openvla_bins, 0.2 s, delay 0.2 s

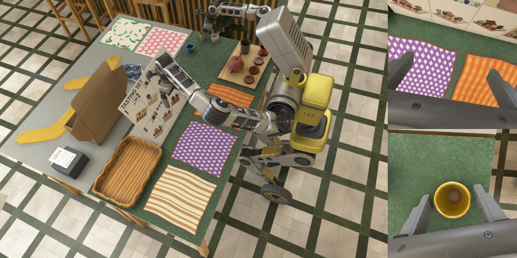R 60 -597 1716, -28 46 84, 13 -85 51, 62. L -94 -152 1239, 10 52 85, 40 -80 44, 110. Base. Camera 1186, -10 -52 -85

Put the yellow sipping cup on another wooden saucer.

128 128 128 128 128 128 140 128 128 128 128 128 128 255 128 128 128
